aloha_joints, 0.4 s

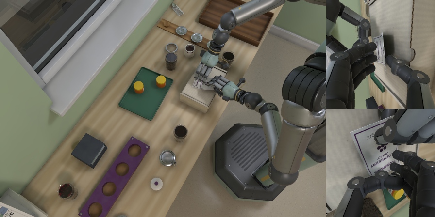R joints 70 0 -107 65 -44 10 48, 476 163 105, -15 48 -87, -25 83 50, 0, tips 0 21 107, 23 29 146, 0 24 146, -23 24 147. L joints -29 19 -40 114 48 -17 4, 405 161 119, 88 8 -47, -47 -4 -88, 16, tips 0 18 145, 23 -16 146, 0 -16 147, -23 -16 147. Torso joints 871. Base. Camera 57 777 1288, 32 -27 -91, -65 -76 0
[-0.504, 0.325, -0.700, 1.987, 0.830, -0.302, 0.061, 0.13, 0.000, 0.018, 0.145, 0.023, -0.016, 0.146, 0.000, -0.016, 0.147, -0.023, -0.016, 0.147, 1.219, 0.008, -1.874, 1.128, -0.764, 0.168, 0.830, 0.00, 0.000, 0.021, 0.107, 0.023, 0.029, 0.146, 0.000, 0.024, 0.146, -0.023, 0.024, 0.147, 0.871, 0.000, 0.000, 0.000]

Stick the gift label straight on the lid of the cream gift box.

[-0.495, 0.263, -0.701, 1.966, 0.876, -0.294, 0.041, 0.12, 0.000, 0.018, 0.145, 0.023, -0.016, 0.146, 0.000, -0.016, 0.147, -0.023, -0.016, 0.147, 1.264, 0.079, -1.910, 1.171, -0.738, 0.213, 0.789, 0.00, 0.000, 0.021, 0.110, 0.023, 0.028, 0.146, 0.000, 0.024, 0.146, -0.023, 0.024, 0.147, 0.871, 0.000, 0.000, 0.000]
